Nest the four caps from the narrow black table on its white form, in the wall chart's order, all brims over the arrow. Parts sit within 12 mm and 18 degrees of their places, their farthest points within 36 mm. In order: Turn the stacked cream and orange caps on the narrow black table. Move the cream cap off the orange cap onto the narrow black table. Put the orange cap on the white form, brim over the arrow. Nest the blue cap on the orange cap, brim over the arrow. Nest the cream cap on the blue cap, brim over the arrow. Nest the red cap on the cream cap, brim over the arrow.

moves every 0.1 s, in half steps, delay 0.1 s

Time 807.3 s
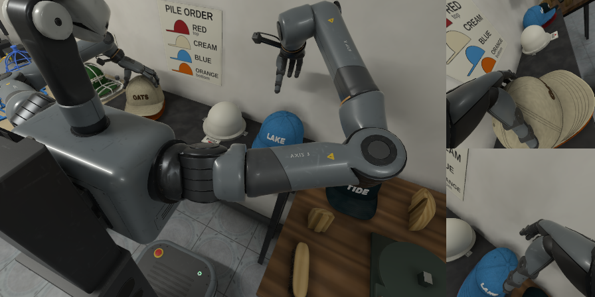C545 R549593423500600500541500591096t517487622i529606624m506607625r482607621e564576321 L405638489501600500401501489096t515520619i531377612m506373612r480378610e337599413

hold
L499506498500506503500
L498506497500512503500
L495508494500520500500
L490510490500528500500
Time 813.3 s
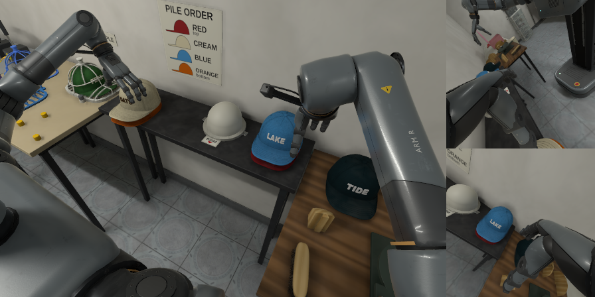C545 R551593351500600500554500584096t517487622i529606623m506607625r482607621e550575247 L412614433499600500421499561096t517537606i532370606m506369607r480369604e350594381

R498500504 B489501464
L497500502 B493500476
B496500489
R498500504 L495502504500498500500
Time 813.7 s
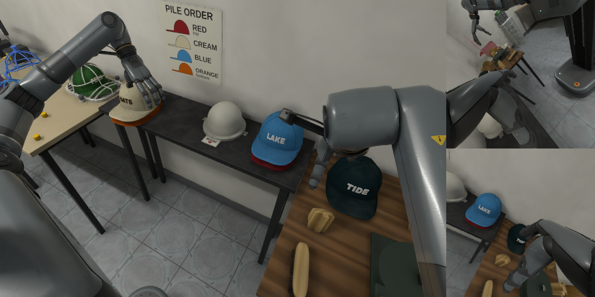C545 R556593330500600500564500577096t517487622i529606623m506607625r482607621e543575228 L428614428499600500429499570096t517537606i532370606m506369607r480369604e361594385

L497502502
hold
hold
hold
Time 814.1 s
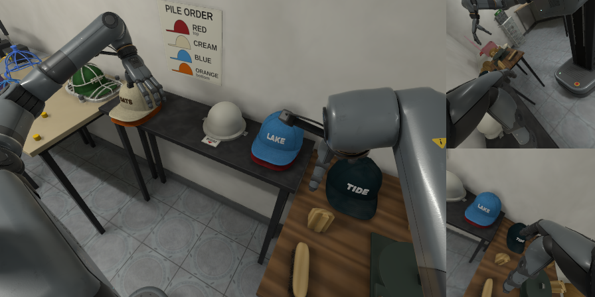C545 R556593330500600500564500577096t517487622i529606623m506607625r482607621e543575228 L428614429499600500428499570096t517537606i532370606m506369607r480369604e361593384

Lt501496504i500503503m500503504r500503504
Lt500490508
Lt499484511i499507505m500507504r501508505
Lt496489507i499508505m500508504r501509505
